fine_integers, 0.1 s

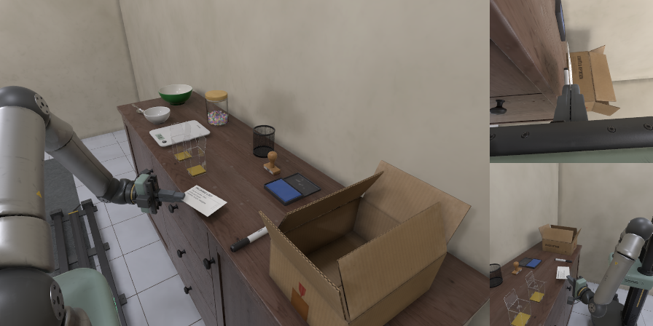R 373 341 835, 75 -66 -1, 1 -1 100, 0. Camera 176 -334 1363, 45 73 -52, 85 -53 -1
37344,34072,83527,14807,6612,6609,0

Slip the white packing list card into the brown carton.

38450,31984,86785,15430,6392,6518,0
